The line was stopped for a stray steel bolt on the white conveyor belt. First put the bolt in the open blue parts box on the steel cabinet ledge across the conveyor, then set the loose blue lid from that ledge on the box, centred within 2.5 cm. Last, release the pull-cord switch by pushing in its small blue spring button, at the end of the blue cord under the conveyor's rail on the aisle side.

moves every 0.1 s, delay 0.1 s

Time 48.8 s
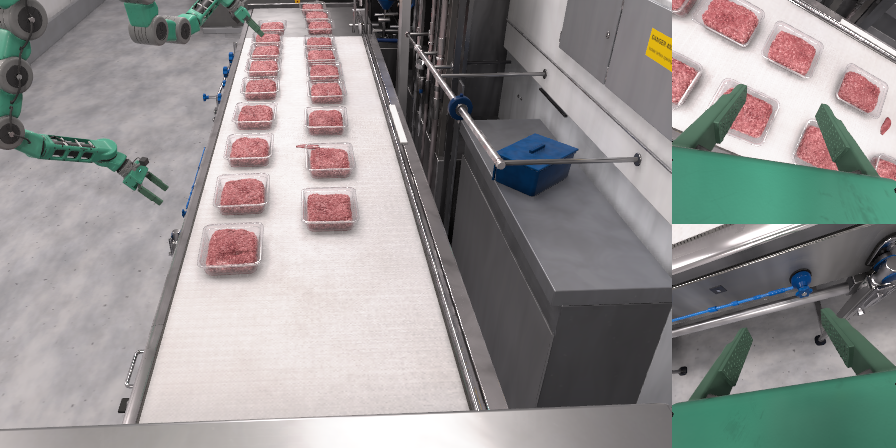C533 R347779737570571503504500400097e258684669 L419690948563575518527500404093e348660849

hold
hold
hold
hold
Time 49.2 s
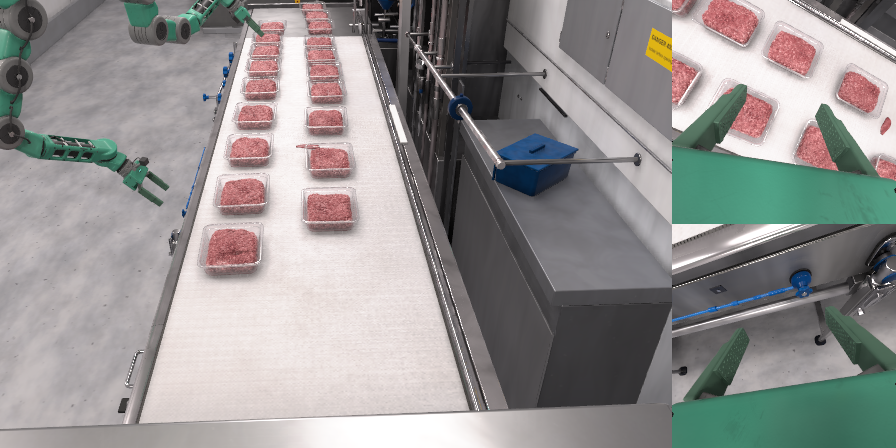C533 R347779737570571503504500400104e258684669 L419690948563575518527500404093e348660849

hold
hold
hold
hold
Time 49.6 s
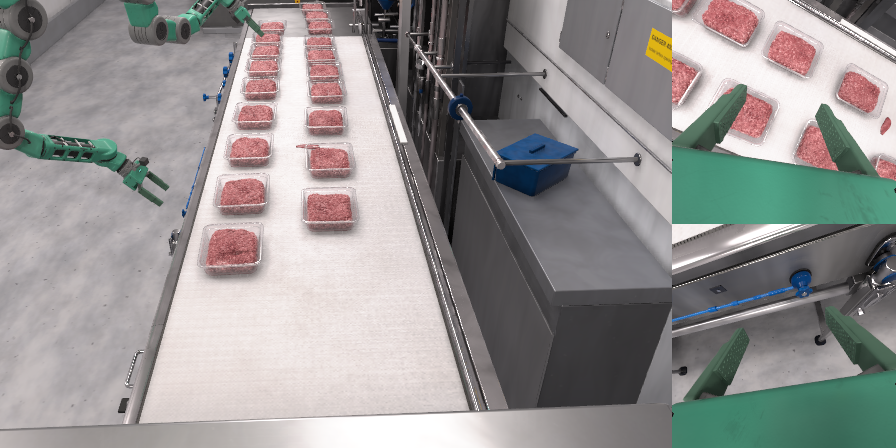C533 R347779737570571503504500400104e258684669 L419690948563575518527500404093e348660849

done
